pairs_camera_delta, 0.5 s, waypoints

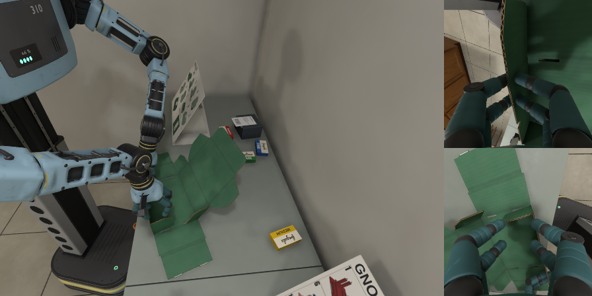R -202 188 686, 5 73 68, -99 15 -8, 36, tips 18 -26 131, 19 27 131, -19 26 131, -19 -26 131. L -308 122 841, -30 89 33, 86 11 49, 0, tips 19 3 124, 19 -9 128, -19 -9 127, -19 3 125. Base. Camera 1524, 8 -75 -66

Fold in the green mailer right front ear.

R: position x=+37 y=+1 z=+8 rotation rx=-2.0 ry=+26.2 rz=+28.3 grip=-1 thumb thumb_x=+0 thumb_y=+0 thumb_z=+0 index index_x=+0 index_y=+0 index_z=+0 middle middle_x=+0 middle_y=+1 middle_z=+0 ring ring_x=+0 ring_y=-1 ring_z=+0 | L: position x=+5 y=-1 z=+1 rotation rx=-2.5 ry=-3.0 rz=+3.2 thumb thumb_x=+0 thumb_y=-11 thumb_z=-6 index index_x=+0 index_y=+30 index_z=-22 middle middle_x=+0 middle_y=+31 middle_z=-27 ring ring_x=+0 ring_y=-21 ring_z=-13 | base forward=+0 left=+0 turn_left=+0.0
